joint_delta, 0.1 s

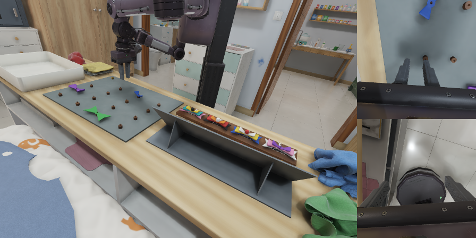R joints 5 0 -19 107 6 -112 29, 441 -110 806, 0 0 -100, -26 -96 0, 110. L joints 82 69 -92 118 -83 -7 102, 390 295 858, -1 0 -100, 58 81 0, 25. Torso joints 696. Base. Camera 184 1130 1157, -9 -84 -53, -99 3 12

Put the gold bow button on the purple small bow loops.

R496497504497490506505500 L555389435441524517552500 T503 B500500500
